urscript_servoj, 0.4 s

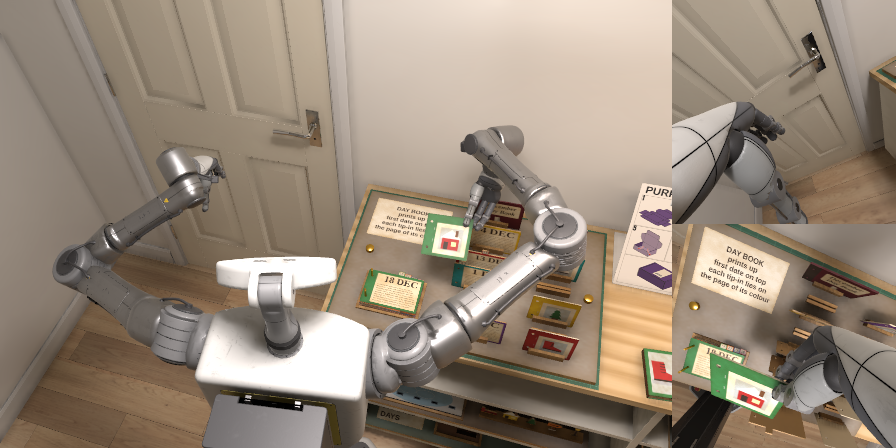R joints 86 71 -82 87 120 -96 57, 572 -350 253, -78 36 -52, 47 -21 -86, 0, tips 17 44 134, 25 57 136, 6 58 135, -11 58 131. L joints 39 69 -19 131 60 -94 55, 585 335 290, 0 0 -100, -100 0 0, 104, tips 9 10 133, 25 -112 135, 7 -113 135, -11 -113 131. Torso joints 716. Base. Camera -467 -243 1523, 61 14 -78, 15 -99 -6
servoj([1.5011, 1.2394, -1.4362, 1.5192, 2.0989, -1.6825, 1.0020]) # right
rq_move(255) # right
set_thumb([0.017, 0.044, 0.134]) # right
set_index([0.025, 0.057, 0.136]) # right
set_middle([0.006, 0.058, 0.135]) # right
set_ring([-0.011, 0.058, 0.131]) # right
servoj([0.6884, 1.1972, -0.3270, 2.2795, 1.0477, -1.6383, 0.9576]) # left
rq_move(0) # left
set_thumb([0.009, 0.010, 0.133]) # left
set_index([0.025, -0.112, 0.135]) # left
set_middle([0.007, -0.113, 0.135]) # left
set_ring([-0.011, -0.113, 0.131]) # left
set_torso([0.716])
set_base([0.000, 0.000, 0.0000])

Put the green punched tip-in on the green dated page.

servoj([1.5136, 1.0763, -1.4787, 1.5275, 2.2862, -1.7252, 1.2034]) # right
set_thumb([0.020, 0.064, 0.126]) # right
set_index([0.022, 0.043, 0.130]) # right
set_middle([0.005, 0.051, 0.132]) # right
servoj([0.6890, 1.1972, -0.3265, 2.2794, 1.0486, -1.6384, 0.9577]) # left
set_base([0.000, 0.000, 0.0001])
